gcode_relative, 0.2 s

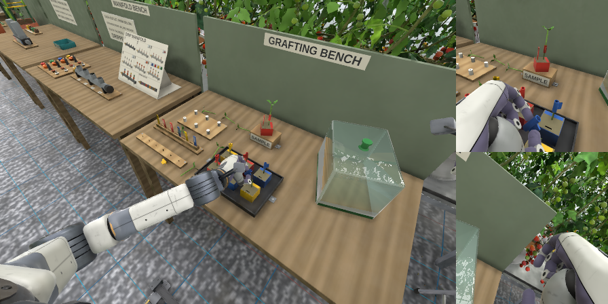R 549 -375 344, 35 -19 -92, 81 -43 40, 20, tips 16 23 106, 17 71 107, 6 44 74, -10 40 66, -21 39 59. L 574 67 121, 34 -61 -72, -92 -36 -14, 6, tips 18 -32 107, 18 -61 108, 6 -44 67, -10 -42 59, -21 -40 54. Base. Head 15 45. Camera 129 21 665, 68 18 -71, 26 -97 0

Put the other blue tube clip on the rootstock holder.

T1 G91 G1 X0.0 Y0.0 Z0.0 A0.0 B0.0 C0.0 S19.6
T2 G91 G1 X17.6 Y23.5 Z8.8 A-15.5 B-2.3 C6.2 S0.0
T2 M100 (middle) 0.0 0.2 -1.0
T2 M100 (little) -0.6 -0.3 -1.5
